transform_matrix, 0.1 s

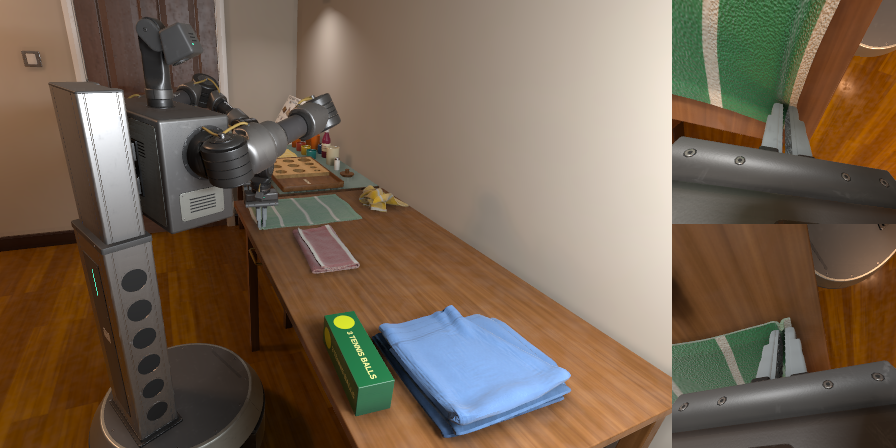R 360 7 776, 0 0 -100, -88 47 0, 6. L 456 216 776, 0 0 -100, -93 36 0, 5. Base. Camera -414 -1013 1353, 69 60 -41, 67 -74 6
right matrix: -0.467 -0.884 -0.002 0.360 -0.884 0.467 0.004 0.007 -0.002 0.004 -1.000 0.776; gripper: 0.006
left matrix: -0.356 -0.934 0.000 0.456 -0.934 0.356 0.003 0.216 -0.003 0.001 -1.000 0.776; gripper: 0.005
base: 0.000 0.000 0.000

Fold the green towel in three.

right matrix: -0.467 -0.884 -0.004 0.363 -0.884 0.467 0.001 0.006 0.001 0.004 -1.000 0.774; gripper: 0.007
left matrix: -0.355 -0.935 0.000 0.459 -0.935 0.355 0.004 0.216 -0.004 0.001 -1.000 0.774; gripper: 0.007
